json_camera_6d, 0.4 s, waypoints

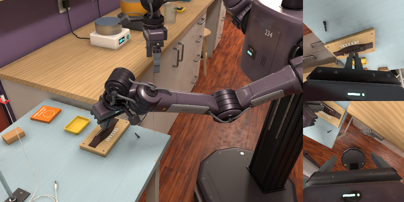R 4 -139 871, 0 81 58, -20 -57 80, 110. L -150 77 818, -33 59 74, -73 34 -60, 6. Camera 600, 0 -81 -58
{"right": {"position": [0.004, -0.139, 0.871], "rotation": [-0.979, 0.117, -0.166, -0.203, -0.568, 0.797], "gripper": 0.110}, "left": {"position": [-0.150, 0.077, 0.818], "rotation": [0.604, 0.729, -0.321, -0.728, 0.341, -0.595], "gripper": 0.006}}

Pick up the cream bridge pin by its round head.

{"right": {"position": [0.004, -0.139, 0.871], "rotation": [-0.979, 0.116, -0.167, -0.203, -0.568, 0.797], "gripper": 0.110}, "left": {"position": [-0.150, 0.078, 0.819], "rotation": [0.606, 0.729, -0.318, -0.726, 0.343, -0.596], "gripper": 0.000}}
